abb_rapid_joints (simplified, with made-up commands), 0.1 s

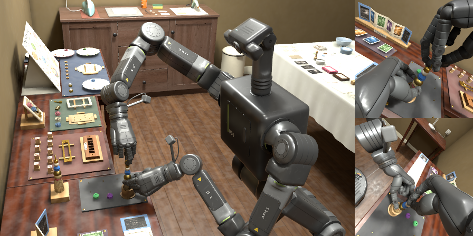R joints 131 36 -129 103 -33 43 124, 446 -80 952, 0 0 -100, 1 100 0, 0, tips 12 43 123, 21 40 121, 9 53 126, -10 43 56, -22 41 51. L joints 24 6 -53 124 -22 -77 109, 447 -75 874, 46 -73 -50, -84 -54 1, 8, tips 16 -31 124, 16 -63 125, 6 -45 62, -10 -43 56, -22 -42 51. Torso joints 224. Base. Camera 713 970 1708, -33 -81 -48, -93 36 4
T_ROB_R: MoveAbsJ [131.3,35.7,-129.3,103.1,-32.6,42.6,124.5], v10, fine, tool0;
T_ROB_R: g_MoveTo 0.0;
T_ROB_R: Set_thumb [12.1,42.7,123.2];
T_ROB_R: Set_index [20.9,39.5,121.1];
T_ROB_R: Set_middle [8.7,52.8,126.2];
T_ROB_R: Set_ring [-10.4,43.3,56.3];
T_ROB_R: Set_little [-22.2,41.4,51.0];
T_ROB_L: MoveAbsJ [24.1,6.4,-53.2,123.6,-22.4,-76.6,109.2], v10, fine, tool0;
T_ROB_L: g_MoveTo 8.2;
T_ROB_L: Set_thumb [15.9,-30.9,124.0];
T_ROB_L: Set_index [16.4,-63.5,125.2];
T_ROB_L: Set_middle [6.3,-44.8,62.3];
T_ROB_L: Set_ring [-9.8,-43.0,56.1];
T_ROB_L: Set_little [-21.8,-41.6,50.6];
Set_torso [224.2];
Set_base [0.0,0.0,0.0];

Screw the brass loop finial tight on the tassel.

T_ROB_R: MoveAbsJ [136.6,35.1,-134.2,109.1,-39.7,32.0,143.4], v300, fine, tool0;
T_ROB_R: Set_thumb [18.3,62.3,114.4];
T_ROB_R: Set_index [20.8,38.3,120.8];
T_ROB_R: Set_middle [5.3,39.5,119.7];
T_ROB_R: Set_ring [-10.7,42.6,56.8];
T_ROB_R: Set_little [-21.8,41.4,50.9];
T_ROB_L: MoveAbsJ [24.2,6.2,-53.2,123.5,-22.6,-76.8,109.2], v10, fine, tool0;
T_ROB_L: g_MoveTo 0.0;
T_ROB_L: Set_thumb [19.8,-51.1,117.1];
T_ROB_L: Set_index [18.5,-42.7,117.3];
T_ROB_L: Set_middle [6.3,-44.9,62.3];
T_ROB_L: Set_ring [-10.1,-42.4,56.0];
T_ROB_L: Set_little [-21.2,-41.2,50.9];
Set_base [-0.2,0.0,0.0];
